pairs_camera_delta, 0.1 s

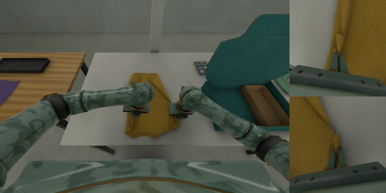R 160 99 588, -6 45 89, 100 -4 8, 8. L -56 84 562, -21 45 87, 98 9 19, 4. Base. Head 0 57. Camera 565, 0 -54 -84

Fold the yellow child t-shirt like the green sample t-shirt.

R: position x=+0 y=+1 z=+1 grip=+1 | L: position x=+8 y=+6 z=+8 rotation rx=+0.0 ry=+0.1 rz=+0.0 grip=-2 | base forward=+0 left=+0 turn_left=+0.0 | head pan=+0.0 tilt=-0.1
